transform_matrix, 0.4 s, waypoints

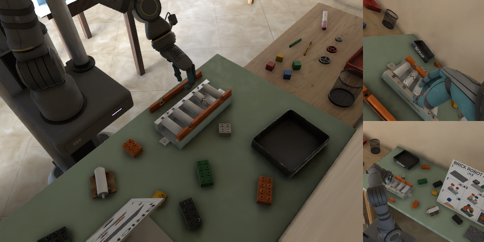R 355 257 94, 0 0 -100, 100 -1 0, 21, tips 13 23 104, 18 56 105, 3 57 106. Base. Camera 757 -143 658, -44 41 -80, 73 68 -5
matrix: 0.015 1.000 -0.001 0.355 1.000 -0.015 -0.004 0.257 -0.004 -0.001 -1.000 0.094; gripper: 0.021; thumb: 0.013 0.023 0.104; index: 0.018 0.056 0.105; middle: 0.003 0.057 0.106
base: 0.000 0.000 0.000

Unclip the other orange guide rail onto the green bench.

matrix: 0.015 1.000 0.003 0.441 1.000 -0.015 -0.002 0.238 -0.002 0.003 -1.000 0.087
